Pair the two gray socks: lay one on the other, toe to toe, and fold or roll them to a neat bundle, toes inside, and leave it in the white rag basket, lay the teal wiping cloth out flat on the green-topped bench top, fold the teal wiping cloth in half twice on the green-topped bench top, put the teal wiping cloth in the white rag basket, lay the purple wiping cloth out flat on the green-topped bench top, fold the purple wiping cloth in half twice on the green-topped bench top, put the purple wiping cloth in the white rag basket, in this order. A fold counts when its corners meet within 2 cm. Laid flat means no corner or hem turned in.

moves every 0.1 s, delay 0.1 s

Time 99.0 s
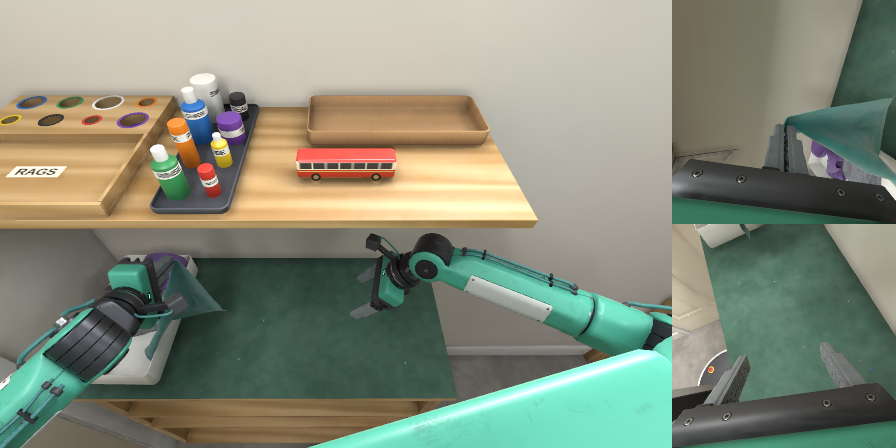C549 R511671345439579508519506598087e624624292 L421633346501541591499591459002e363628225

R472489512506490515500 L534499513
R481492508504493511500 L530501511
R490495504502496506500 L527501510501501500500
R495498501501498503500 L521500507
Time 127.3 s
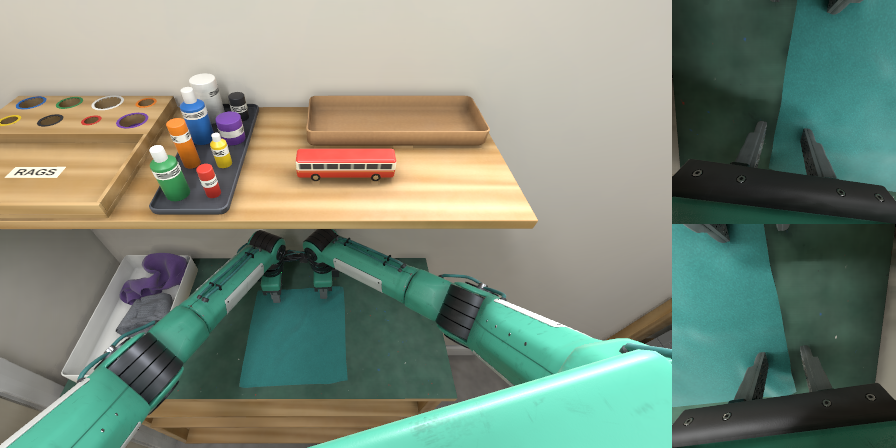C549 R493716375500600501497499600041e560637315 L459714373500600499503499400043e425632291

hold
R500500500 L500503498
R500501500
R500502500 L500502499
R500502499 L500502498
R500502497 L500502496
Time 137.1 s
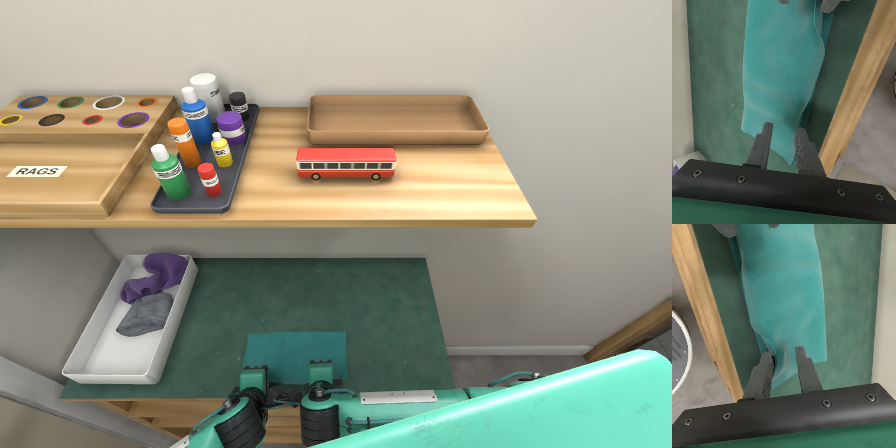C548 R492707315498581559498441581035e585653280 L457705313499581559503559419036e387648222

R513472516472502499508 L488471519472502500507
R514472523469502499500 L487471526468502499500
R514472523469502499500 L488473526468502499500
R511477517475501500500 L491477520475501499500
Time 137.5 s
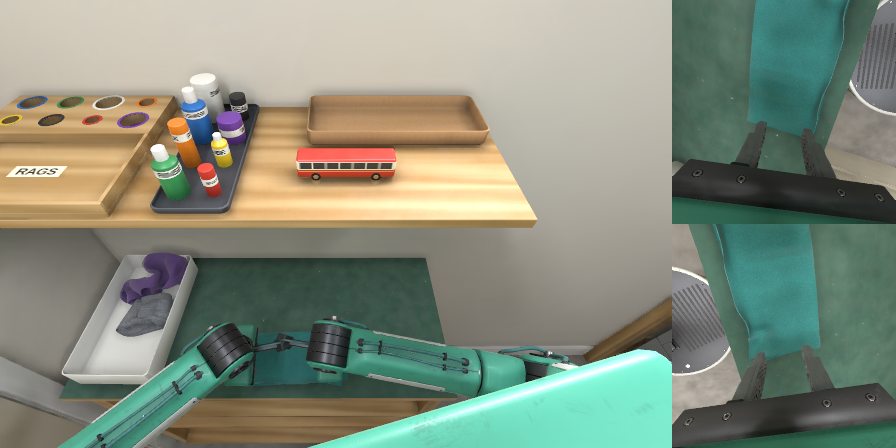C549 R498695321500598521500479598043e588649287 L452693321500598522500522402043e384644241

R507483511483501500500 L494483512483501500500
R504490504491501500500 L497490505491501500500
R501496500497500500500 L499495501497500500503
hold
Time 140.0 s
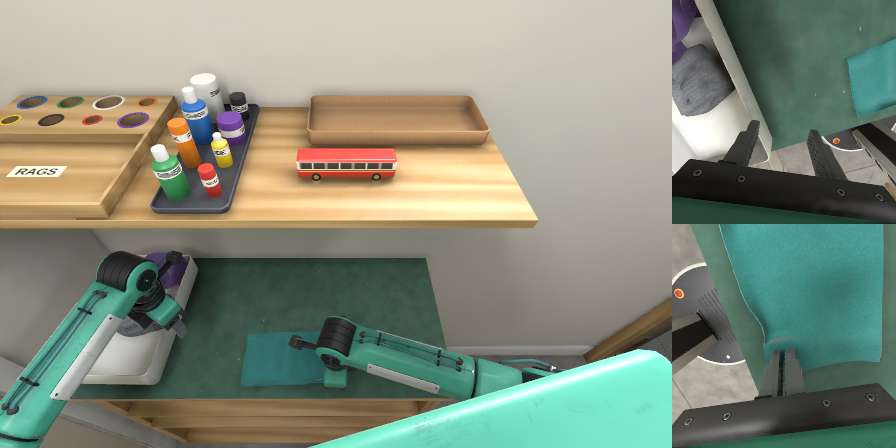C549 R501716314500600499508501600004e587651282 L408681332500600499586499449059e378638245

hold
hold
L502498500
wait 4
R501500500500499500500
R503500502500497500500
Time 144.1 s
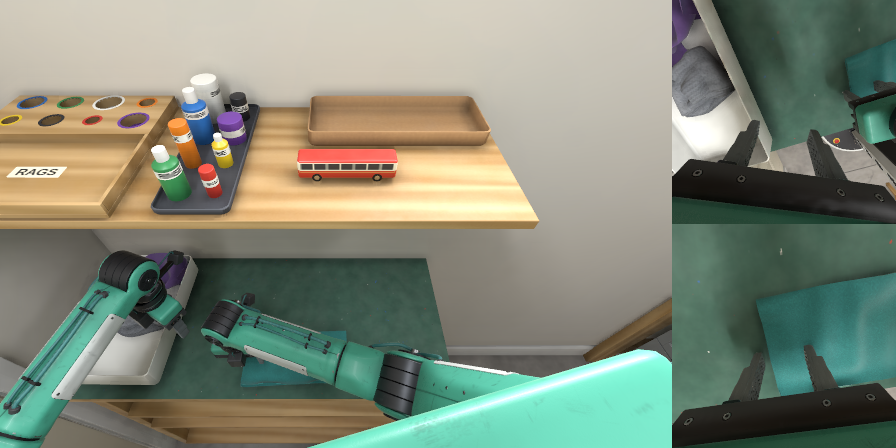C549 R447716324505600500600495500049e530648289 L408681332500600499586499449059e379639245

hold
R501500499
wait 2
R501501499
R501502499
R501503499
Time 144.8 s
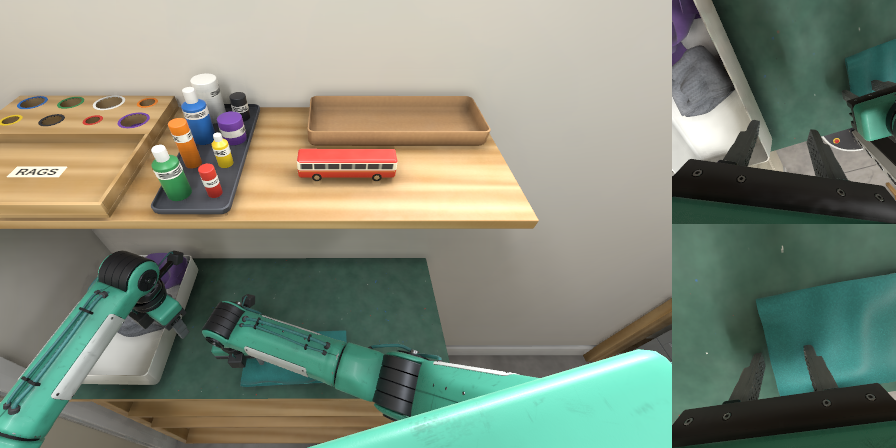C549 R447716324504600501600496500048e530648289 L408681333500600499586499449059e379639245

hold
R504503499
R507503499500500499488
R510503499500500497500
R512503499500500497478
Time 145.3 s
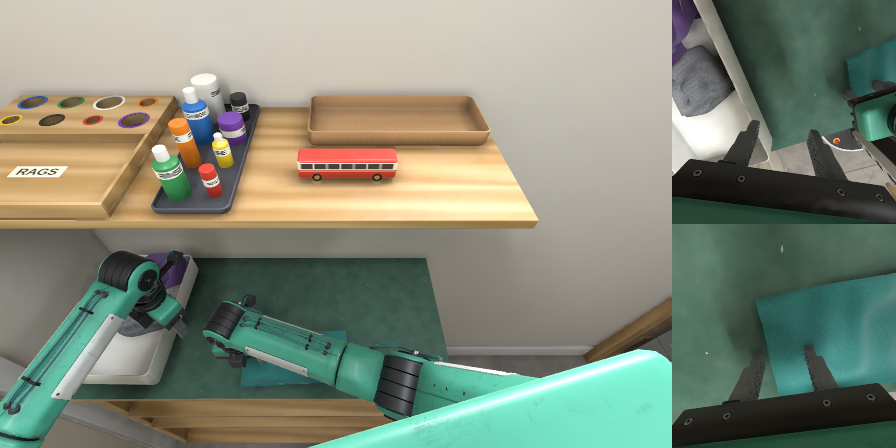C549 R447716324504600501600496500046e531649289 L408681333500600499586499449059e379639245

R513503499499500497500
R512503500500500496490
R511503500500500496490
R510503500500500498493
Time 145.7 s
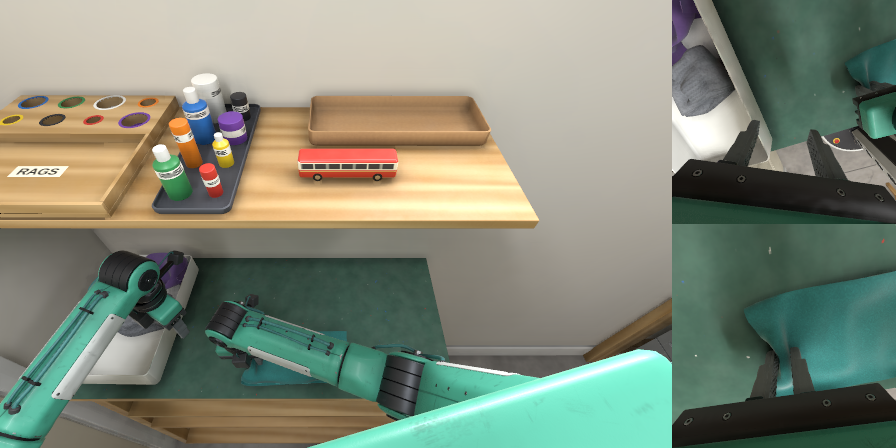C549 R450716324508600500600492500014e531649289 L408681333500600499586499449059e379639245

R509504500500500499492
R508504500500500499494
R507503500500500498495
R506504500500500498495
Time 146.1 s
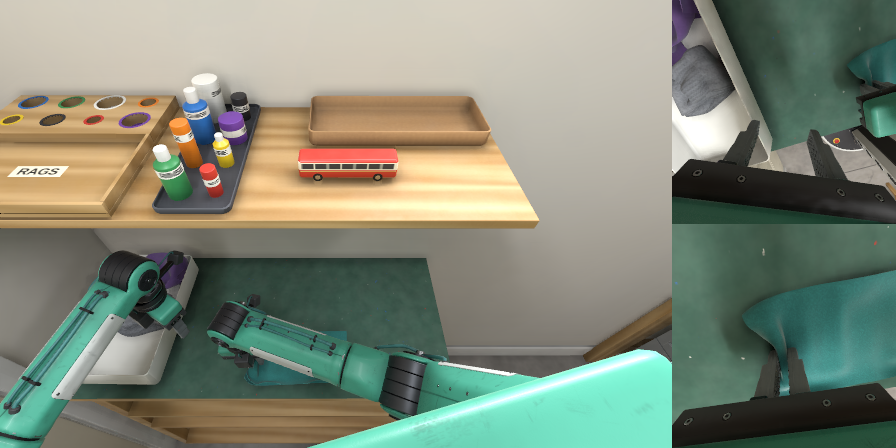C549 R452716324508600500600492500010e533649289 L409681333500600499586499449059e379639245

hold
hold
R507497500500500501500
R510488500500500503490
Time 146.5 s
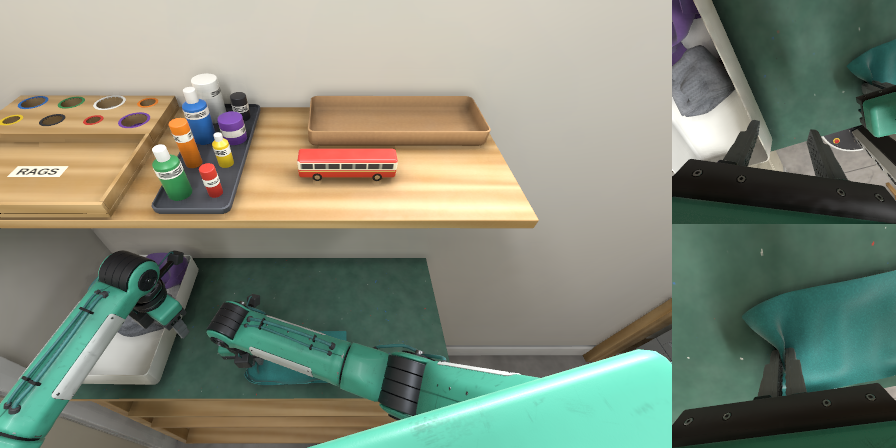C549 R452716324509600500600491500004e532649289 L409681333500600499586499449059e379639245

R513474501500500507500
R519465500499500511500
R527463500499499515500
R534466501500499517500
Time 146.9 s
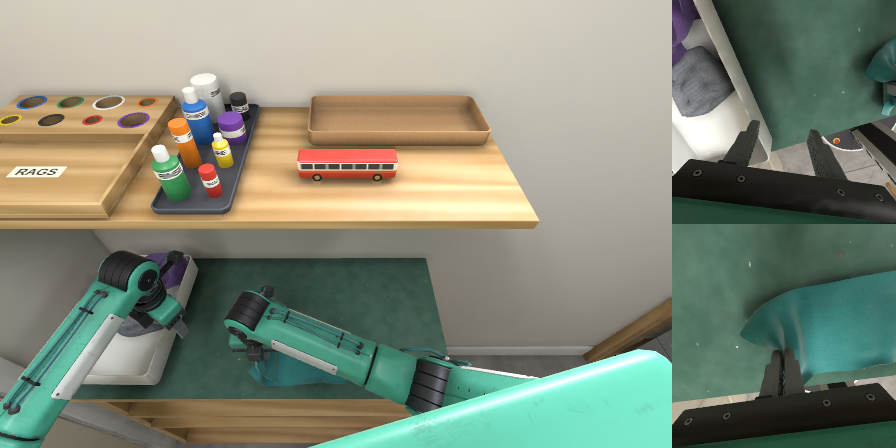C549 R458705324496600500600504500003e544652288 L409681332500600499586499449059e379639245

R540475502500500520500e565507487
R544486502499500523500
R547499502499500524500
R547510502499500524500
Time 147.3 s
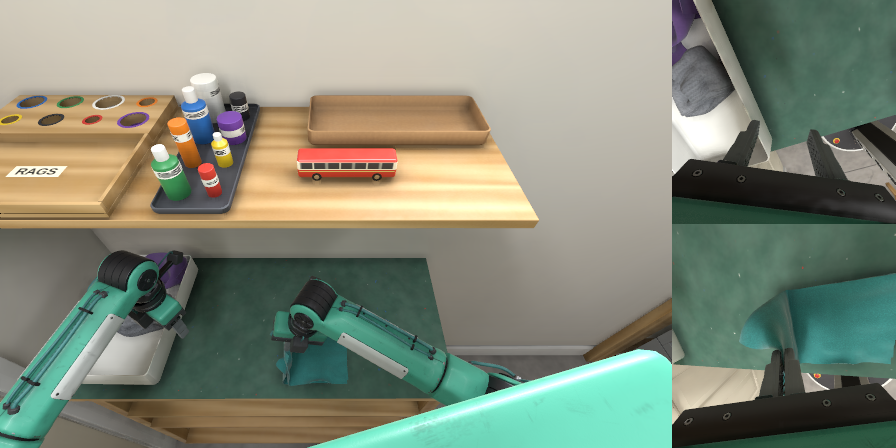C549 R476696325465594499594535500003e571655281 L408681332500600499586499449059e379638245

R545519502500500521500
R541525502500500517500
R533526502500500512500
R526524502501500507500
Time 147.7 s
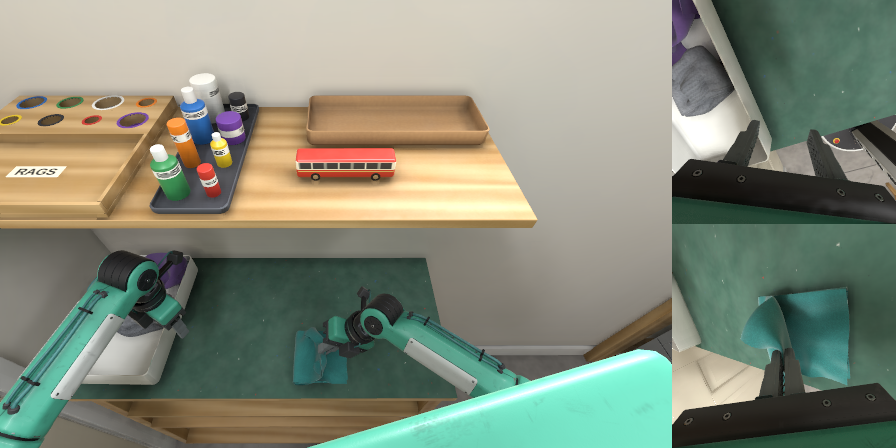C549 R494705326440580499580560500003e596652268 L408680333500600499586499449059e378638245

R516517500501500503500
R508510499500500501500
R503504499
hold
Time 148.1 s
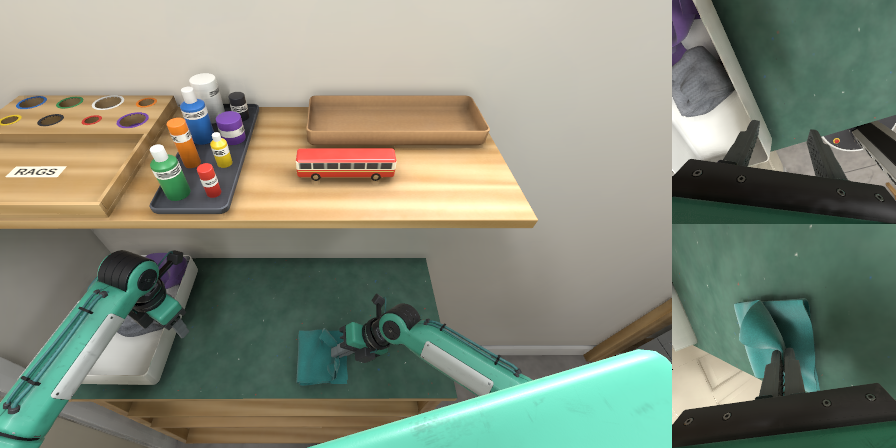C549 R500711326436577499577564501003e602650265 L408681333500600499586499449059e378638245

hold
R500499499500500500522
hold
hold
hold
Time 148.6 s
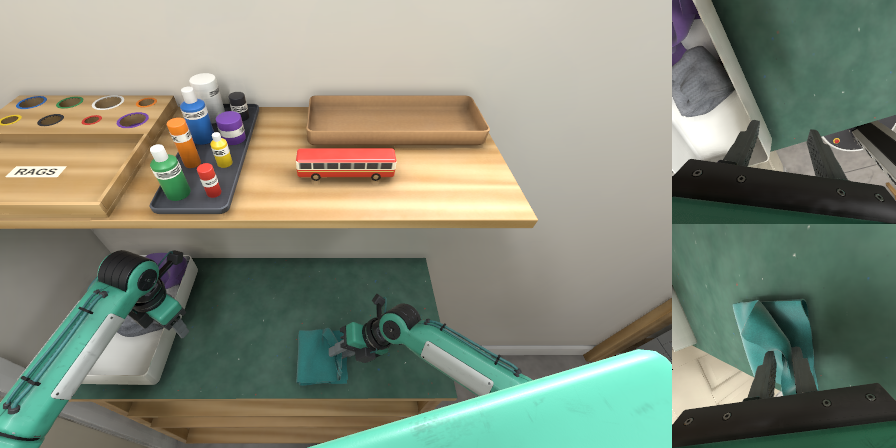C549 R500712326437577499577563501025e602650265 L408681333500600499586499449059e378638245

hold
hold
R501499499
R504496499 L502499499
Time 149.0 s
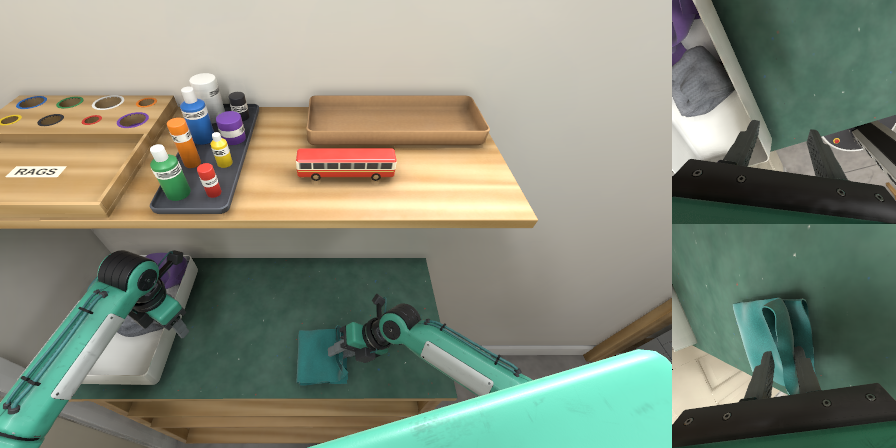C549 R500712326436577499577564501025e602650265 L408681333500600499586499449059e378638245

R508493499 L505499498501499500500
R512488499501497498500 L516500495501496500500
R515483500503492496509 L529501492500492500500
R513482501506485493500 L543501489500488500500
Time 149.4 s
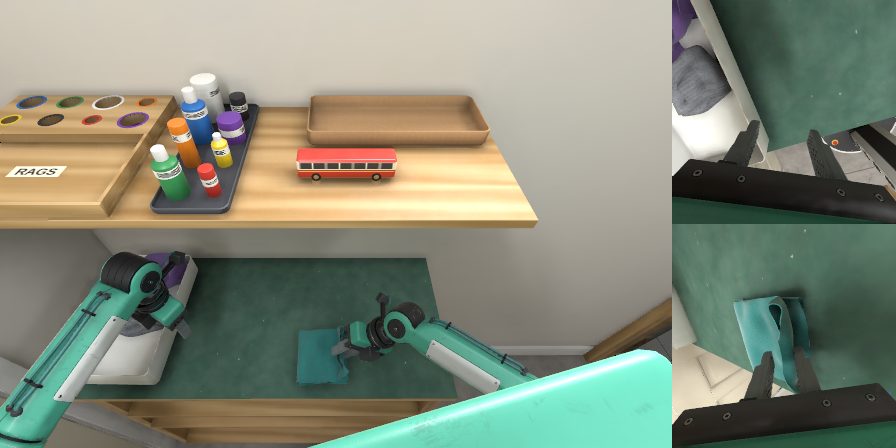C549 R503709326438578499578562502025e605648265 L411681332500600500587500451059e380640245

R509484501507480489518 L553501486500485500500
R505485501509476487500 L558502485500484500500
R502486501510474486508 L558502485500483500500
R501487501510473485500 L558502484500483500500
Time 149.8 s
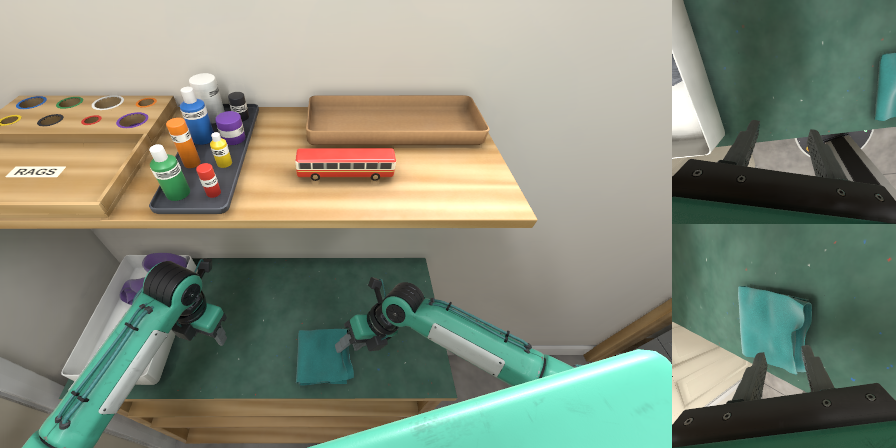C549 R507702327451587491582549531043e608644276 L432682326500600500596500471059e392648244

R501487500510473485509 L556501485500484500500
R500486500510473485500 L549501487500486500500
R500487501509474485508 L539501489500489500500
R500487501509475486500 L524500493500493500500
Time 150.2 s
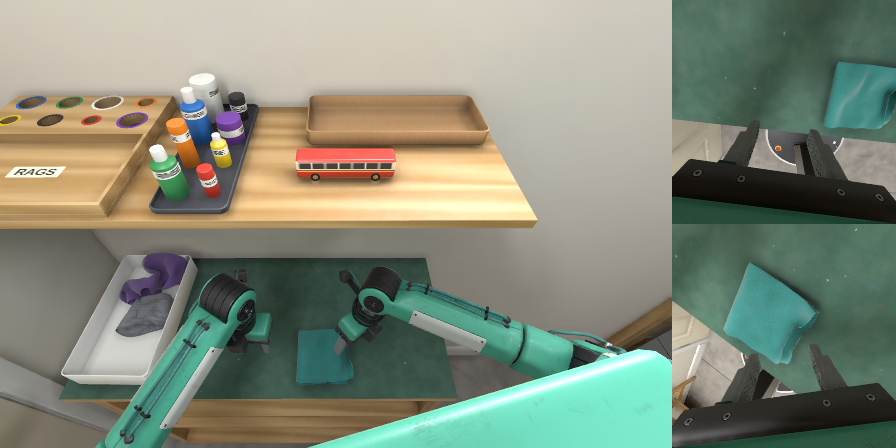C549 R507696327477597491569523569060e603641291 L456683320500600499600500495059e410655243

R500488500509477487500 L511500496
R500491500506483490500 L503500497500499499500
R500494500504490494500
R500497499502495497500 L500499499
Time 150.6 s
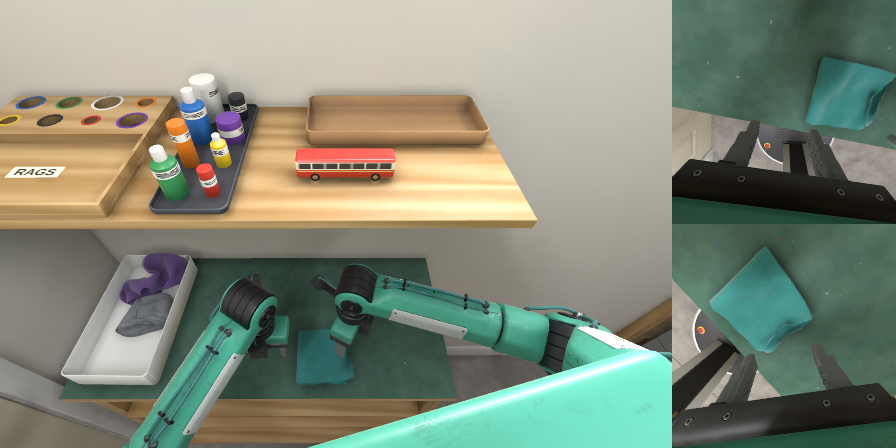C549 R508691328498600498544503590068e597638301 L463683318500600499600500502059e416656242

hold
hold
hold
hold
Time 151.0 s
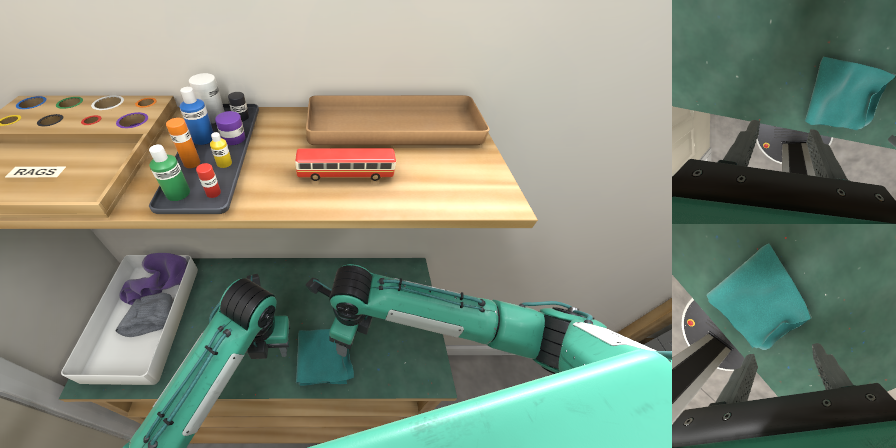C549 R508691328501600500540500592068e596637302 L463683318501600499600499502059e416656242

hold
R499499498 L499499499
hold
L499500498
R499499499
hold
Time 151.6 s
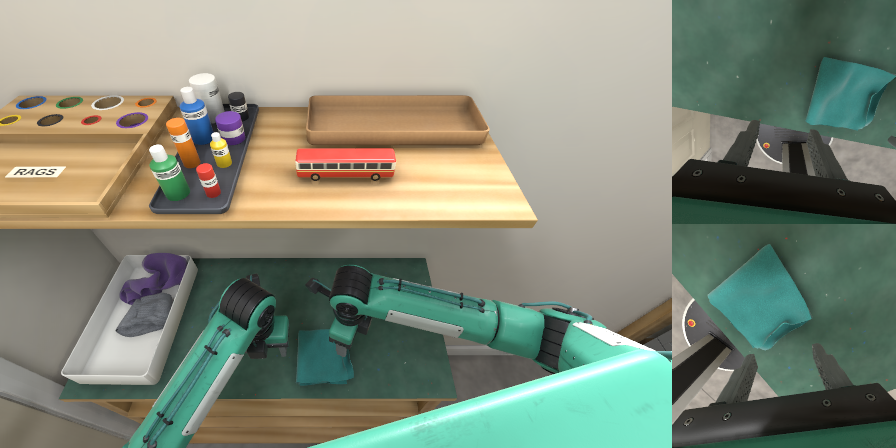C549 R508691328500600500540500591068e596637302 L463683318501600499600499502059e416656242

hold
R500503499500495500503
R499507499501488500508
R498513498501479500500
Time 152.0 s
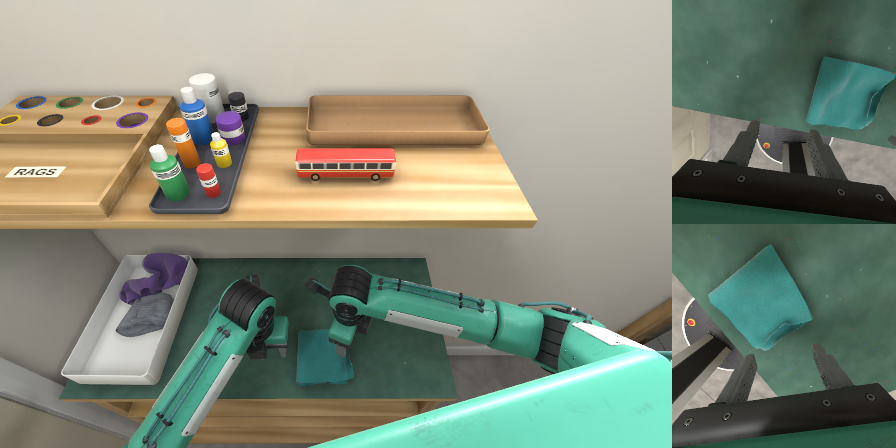C549 R507691328500600500538500593071e596637302 L463683318501600499600499502059e415656242

R498518498501471500505
R498520498501468500500
R498522497501469500500
R500524498501476500500
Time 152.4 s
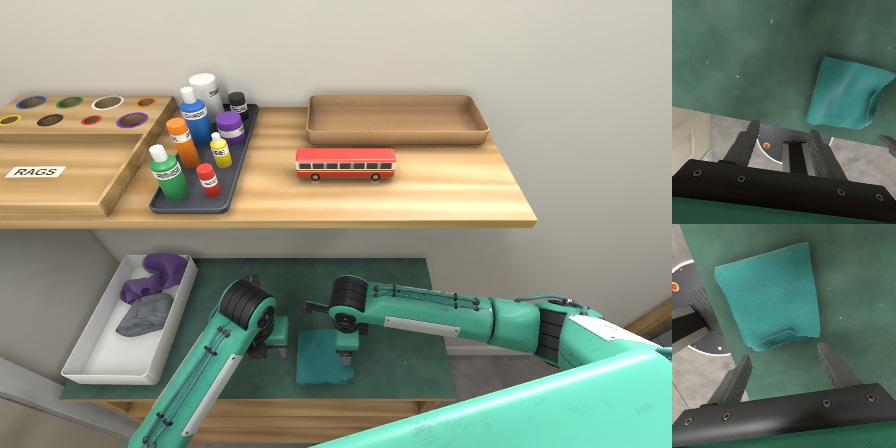C549 R507699328501600501499499600081e596635305 L463683318501600499600499502059e415656242

R503526498501484500500
R505526498501491501500 L500499499
R506523498500497501503
R505517499500500500500
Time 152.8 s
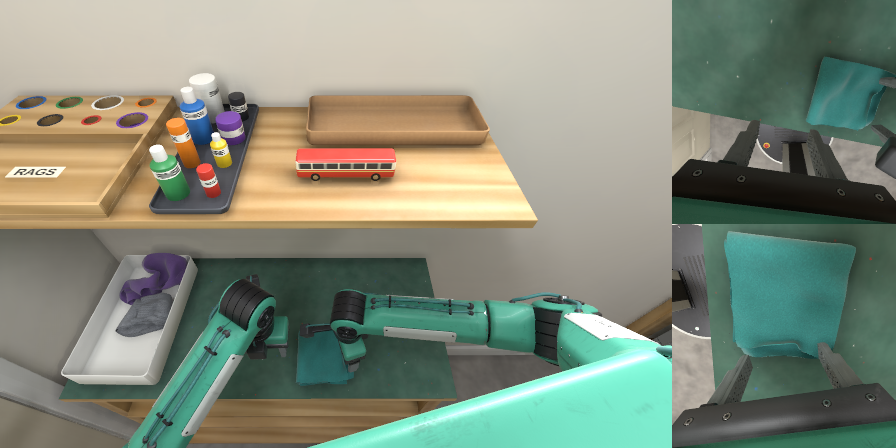C549 R508711327500600502471498596081e596635306 L463683318501600499600499502059e416656242

R502510499
R500504499501500500497
hold
hold
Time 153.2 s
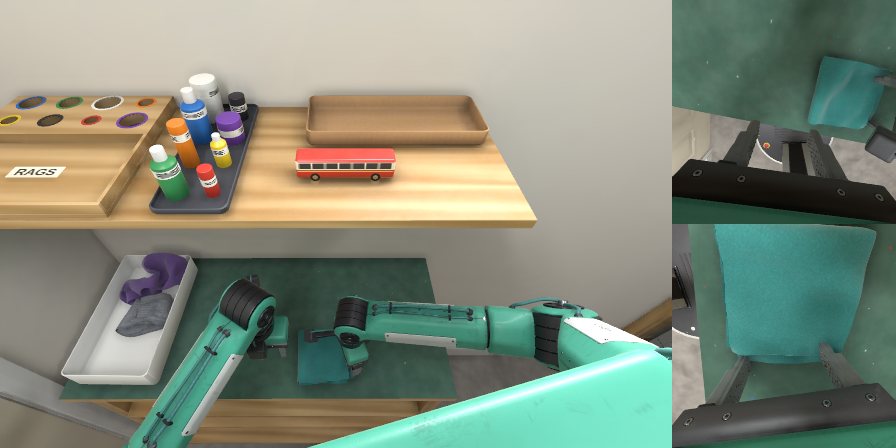C549 R509716327500600503471497596081e596636304 L463683318501600499600499502059e415656242

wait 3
R500501498499500500503
hold
R500500498499502499509
R499500498499503499500
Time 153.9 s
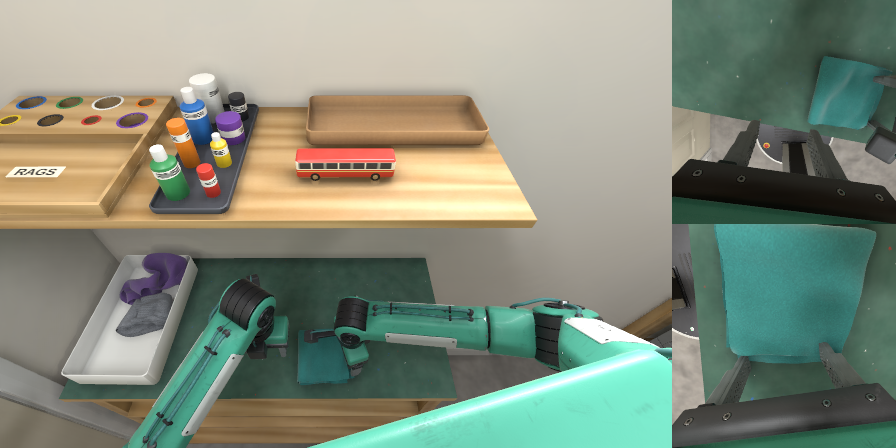C549 R509716327499600503471497596090e596636304 L463683318501600499600499502059e415656242

R498501498499504500508
R498501497500505500500
R499500497500504500500
hold
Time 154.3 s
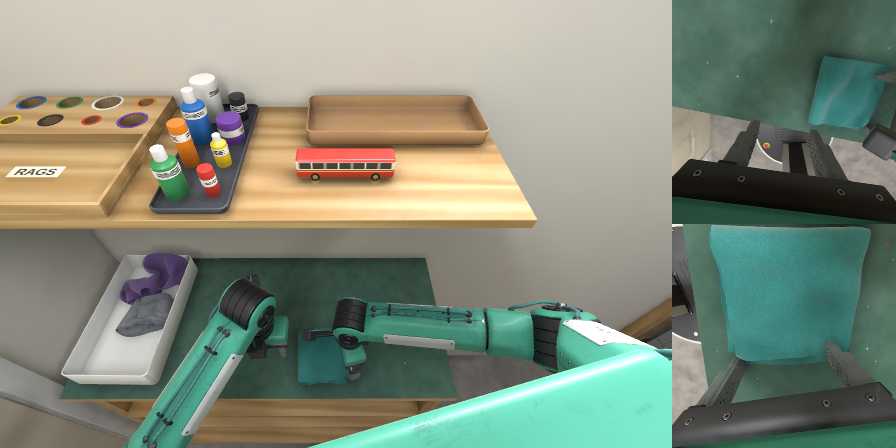C549 R508716327500600503477497597099e595637304 L463683318501600499600499502059e415656242

R500501499499501499497
R500500499499501499509
hold
R501501498
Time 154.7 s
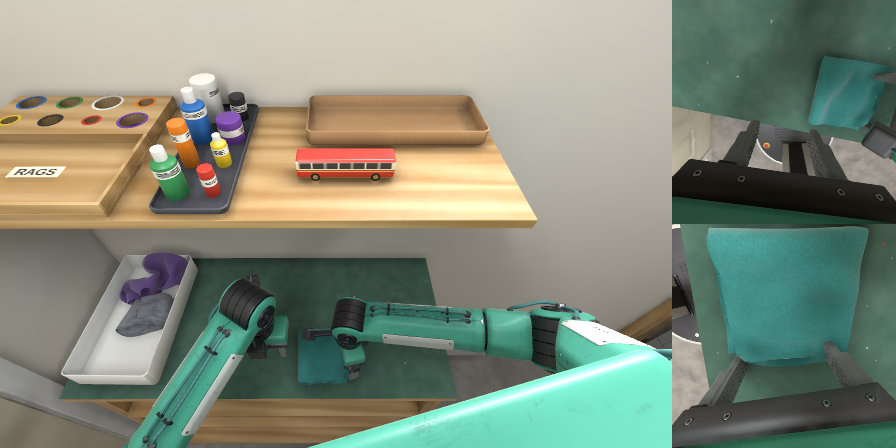C549 R508716327500600502478498598097e595637304 L463683318501600499600499502059e416656242

hold
hold
R501492499
R502481499499502500497
R508467502499507500500
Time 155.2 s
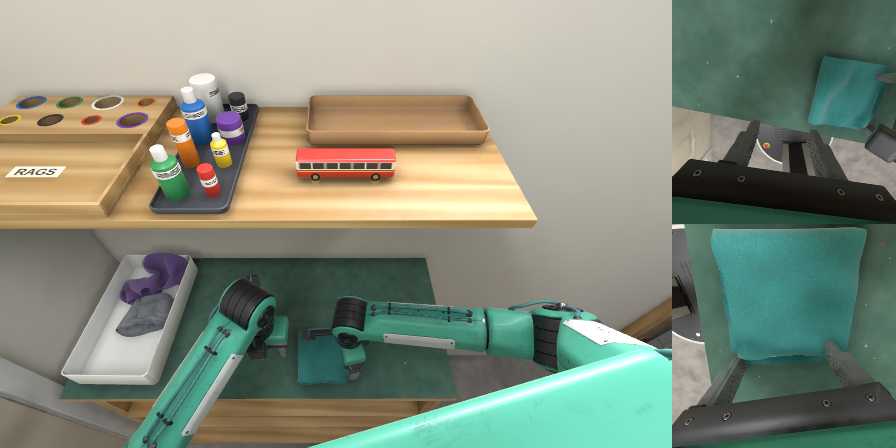C549 R508713327500600502479498598098e595637304 L463683318501600499600499502059e416656242

R514457505499513500495
R521455509499519500500
R524458510498523500500
R520468508498520500500
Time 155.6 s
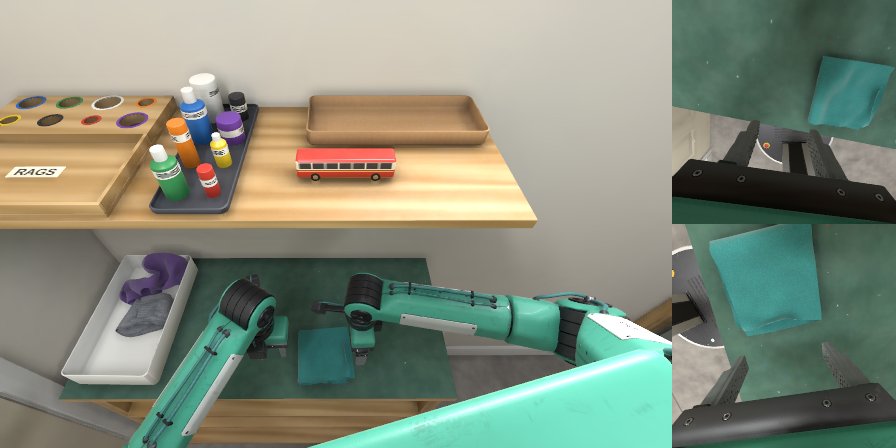C549 R515695330500600501502499600091e603632304 L463683318501600499600499502059e415656242

R514479505499513500500
R507489502500507500500
L499499499
hold
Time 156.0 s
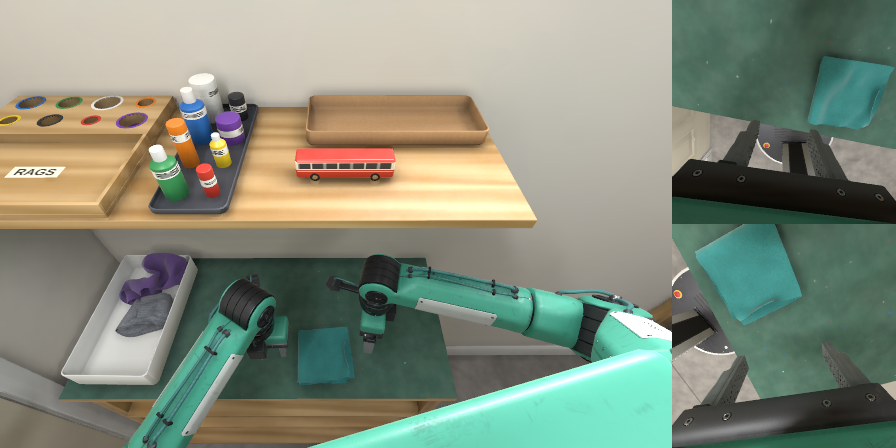C549 R520688332499600500519500598091e609629303 L463683318501600499600499502059e415656242

hold
R497505494500498504487
R493513487501496509460
R489523479502494517460
R485532472502492522460
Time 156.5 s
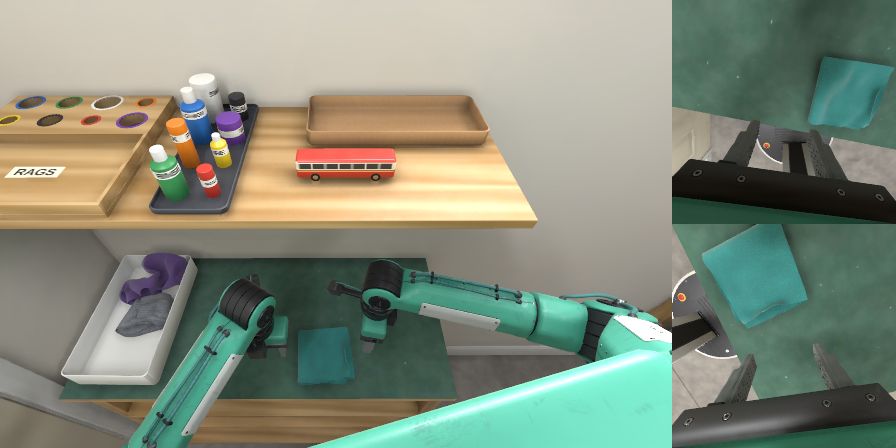C549 R519691329493600500516501599060e611629300 L463683318501600499600499502059e416656242

R484536473502492522466
R483535477502493520500
R486532485501495513500
R489527492501497506500
